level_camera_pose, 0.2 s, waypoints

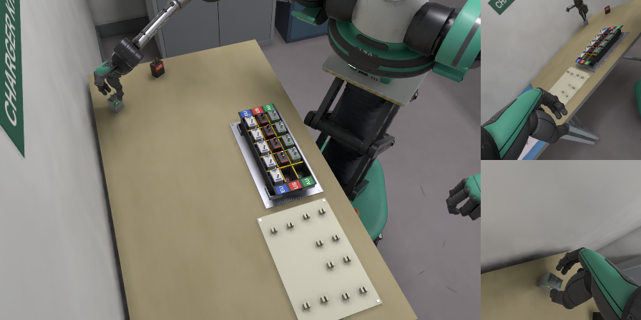R -393 882 908, -2 100 2, -85 -3 53, 37, tips 15 21 125, 24 73 125, 7 73 125, -10 40 66, -21 39 59. L 474 746 429, -5 100 0, 100 5 3, 13, tips 15 -33 124, 24 -61 126, 6 -61 125, -10 -41 66, -22 -39 60. Base. Camera 1751, 0 80 59, 100 0 0
R402721477498600502415497553037t500500500i500500500m500500500r500500500l500500500 L619687357495600500600505503013t500500500i500500500m500500500r500500500l500500500 B500500500

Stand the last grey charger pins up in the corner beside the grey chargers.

R402723477498600502415497553028t500505500i500495500m500495500 L619687357495600500600505503014r500500499
